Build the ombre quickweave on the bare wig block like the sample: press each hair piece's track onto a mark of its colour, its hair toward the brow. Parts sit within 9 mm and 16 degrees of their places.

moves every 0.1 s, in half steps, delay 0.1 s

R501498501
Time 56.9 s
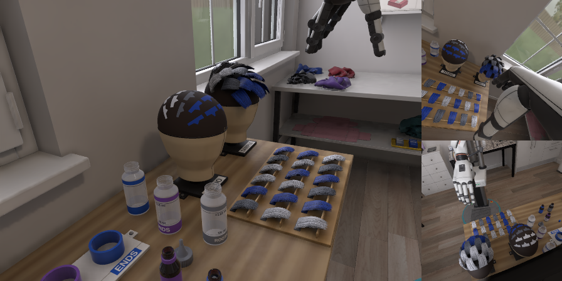C523 R580522436500600499429500571136t521485675i530648677m506649678r482650673l460647646e695423375

Ri499500500m500498500
R503500500i497500500m500473498r500485502l500497502
Ri494500500m501437479r501441491l502469509
Ri493500499m502425446r502417458l509424494
Rm503449440r503434425l510416453
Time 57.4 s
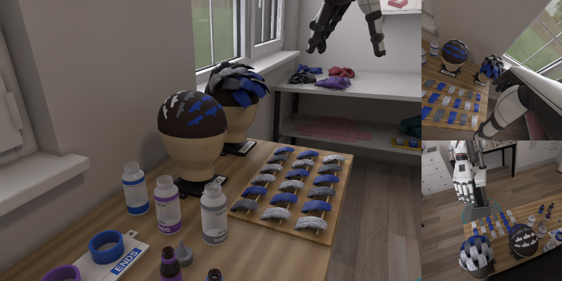C523 R580523436500600500429500571125t521485675i526648677m506613672r482622674l461636651e695423375

Rm502481460r501474440l505452435
Rm501496486r501495474l502489452
Rm500499491r501500497l500501485
Ri500501500r501500494l501501494
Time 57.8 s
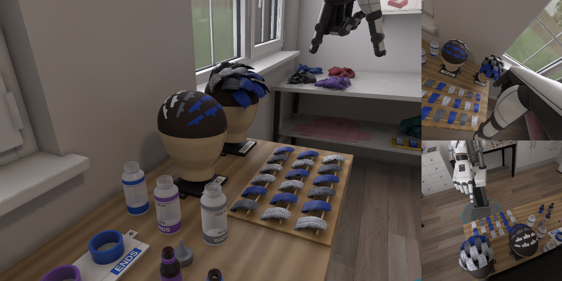C523 R580522436500600500429500571097t521484675i522643678m509562612r485557599l469555591e695423375

R500504503500502500500t500506501i500496500
R499512504500506500500t500511501i500490500r500500496
R499522507500512497500t500513501i500488500
R499530510501516496500t500513500i500489500
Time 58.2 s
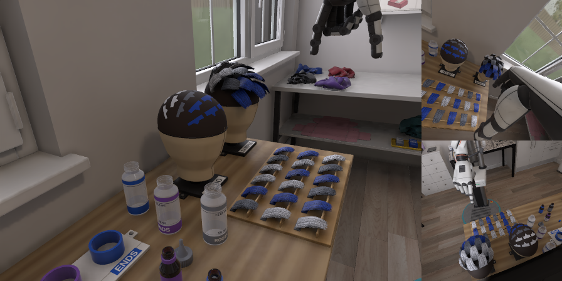C523 R580524437500600500431500572087t522491676i522637678m509562606r486557594l470556585e694423375

R496536513501520496500t500512500i500488500
R496542516501522496500t500512500i500489500
R496544516501522493500t500512500i500489500
R496544516501522493500t500511500i500488500
